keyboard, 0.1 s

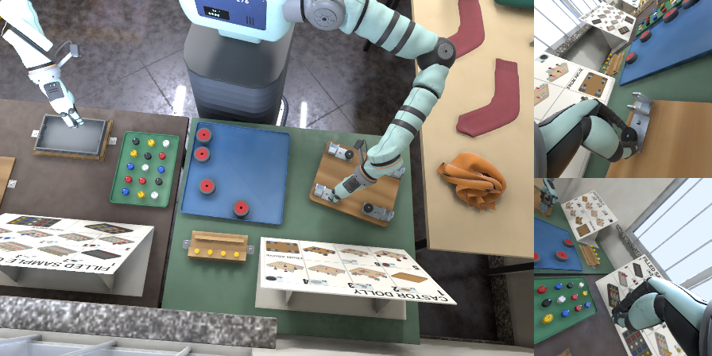R -419 847 430, 6 98 -16, 37 -17 -91, 0, tips 12 34 104, 18 42 105, 4 41 105. L 270 1027 303, 1 100 1, 78 -1 62, 11, tips 13 -24 104, 13 -58 105, 6 -36 60. Base. Camera 1065, 6 94 32, 100 -6 0

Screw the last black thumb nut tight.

L> e12 x11 index 0 1 0 middle 0 0 -1
